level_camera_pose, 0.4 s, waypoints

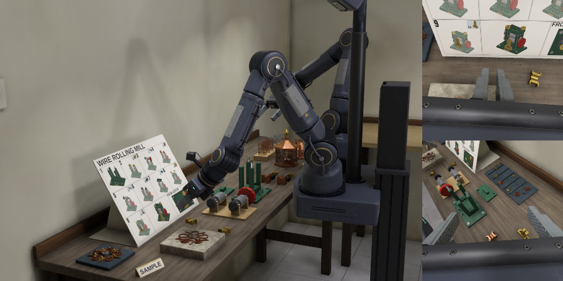R 224 393 2169, -66 61 -44, -50 9 86, 110. L -106 563 1569, -63 72 28, 46 6 89, 12. Camera 670, 0 22 98, 100 2 0
R556598792434561456450509586110 L474641642437572528546506589012

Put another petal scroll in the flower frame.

R556598792434561455450509586110 L473633678445576534567517572012
